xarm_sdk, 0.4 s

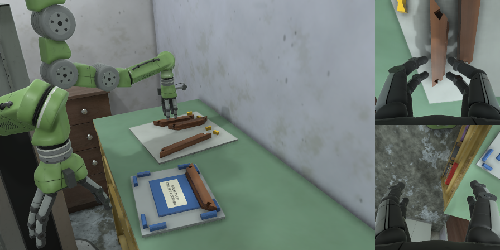R 632 -65 205, 0 0 -100, 0 100 0, 126, tips 18 -74 147, 18 74 147, -18 74 147, -18 -74 147. L 92 652 57, 0 0 -100, 89 -46 0, 38, tips 18 27 147, 18 -27 147, -18 -27 147, -18 27 147. Base. Camera 1204 -241 653, -68 61 -42, 69 73 -5
right.set_servo_cartesian([631.6, -65.4, 205.0, -179.9, -0.1, 180.0])
right.set_gripper_position(850)
right.move_thumb(18.4, -73.8, 146.7)
right.move_index(18.4, 73.6, 146.7)
right.move_middle(-18.4, 73.6, 146.7)
right.move_ring(-18.4, -73.6, 146.7)
left.set_servo_cartesian([91.9, 651.6, 57.4, -179.7, 0.1, 62.4])
left.set_gripper_position(255)
left.move_thumb(18.4, 27.0, 147.0)
left.move_index(18.4, -26.8, 146.8)
left.move_middle(-18.4, -27.0, 146.7)
left.move_ring(-18.4, 26.9, 146.7)
base.move(0.0, 0.0, 0.0)

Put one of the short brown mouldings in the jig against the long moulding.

right.set_servo_cartesian([631.7, -65.3, 205.0, -180.0, -0.1, 180.0])
left.set_servo_cartesian([92.0, 652.6, 34.3, -179.7, 0.1, 62.4])
left.set_gripper_position(191)
left.move_thumb(18.4, 21.0, 147.0)
left.move_index(18.4, -21.8, 146.8)
left.move_middle(-18.4, -22.0, 146.7)
left.move_ring(-18.4, 21.9, 146.7)
